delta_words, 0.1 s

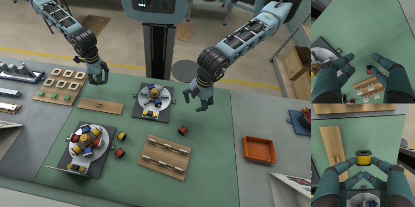R -256 566 481, 0 100 0, 22 0 97, 27, tips 18 -20 130, 19 23 131, -19 6 127, -19 -5 126. L 167 531 336, 1 100 0, 66 0 -76, 38, tips 19 27 131, 19 -27 131, -19 -27 131, -19 27 131. Base. Camera 647, 0 85 53, 100 0 0

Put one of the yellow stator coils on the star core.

R right 76 up 23 away 7 ccw 14 tipright 1 close 15t500522490i500463482m500480488r500519488 L right 0 tipaway 0 open 1t500500500i500500500m500500500r500500500 B500500500
